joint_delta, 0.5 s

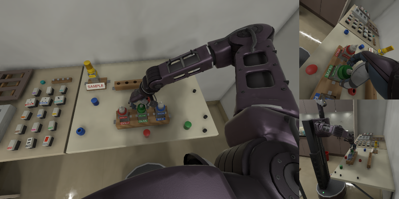R joints 91 44 -120 117 68 -39 19, 405 -80 134, -10 -17 -98, 43 88 -20, 48, tips 13 10 105, 20 69 105, 5 72 105, -8 33 54, -18 33 49. Torso joints 769. Base. Head -19 58. Camera 117 -25 656, 51 -17 -84, -32 -95 0

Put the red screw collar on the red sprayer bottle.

R446521527319807586027504t500498500i500503500m500500500r500501502l500500500 E501500
